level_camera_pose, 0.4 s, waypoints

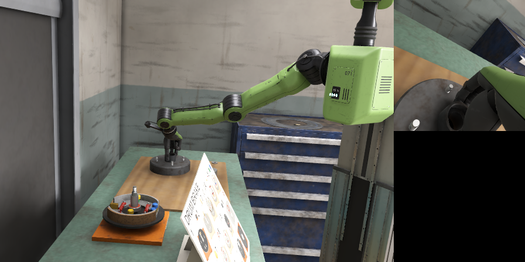R -86 491 1607, 2 100 1, 34 -2 94, 41, tips 15 10 125, 23 66 126, 6 66 126, -11 43 56. Base. Camera 1380, 1 22 97, 100 -6 0
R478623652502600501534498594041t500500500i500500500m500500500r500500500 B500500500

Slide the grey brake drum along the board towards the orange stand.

R478620652502600502534498594027t504541490i498479492m499480490
